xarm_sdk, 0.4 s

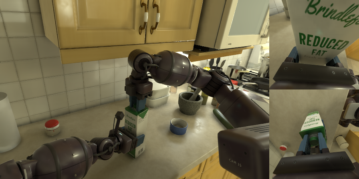R 652 -29 236, 0 0 -100, -99 -17 0, 26. L 650 -21 96, 24 -94 -25, -97 -25 0, 68. Camera 214 292 553, 74 -52 -42, -55 -83 5
right.set_servo_cartesian([651.9, -29.3, 235.9, -180.0, -0.2, -80.4])
right.set_gripper_position(235)
left.set_servo_cartesian([649.8, -21.3, 96.1, -179.8, -75.7, -75.9])
left.set_gripper_position(619)

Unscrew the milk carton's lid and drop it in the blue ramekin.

right.set_servo_cartesian([651.8, -26.9, 236.2, -179.5, 0.0, -30.9])
right.set_gripper_position(164)
left.set_servo_cartesian([649.2, -22.4, 95.2, -179.5, -75.3, -76.4])
left.set_gripper_position(561)
